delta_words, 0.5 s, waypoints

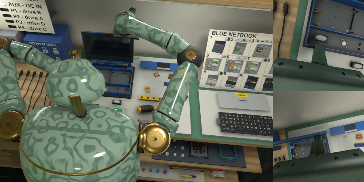R -17 774 884, 4 86 51, 100 0 -8, 0. L -220 953 712, 4 91 41, 100 0 -9, 0. Base. Camera 1842, 3 80 60, 100 -3 0

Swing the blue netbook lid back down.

R right 6 down 17 away 77 tipaway 13 tipright 1 L down 1 away 1 B500500500
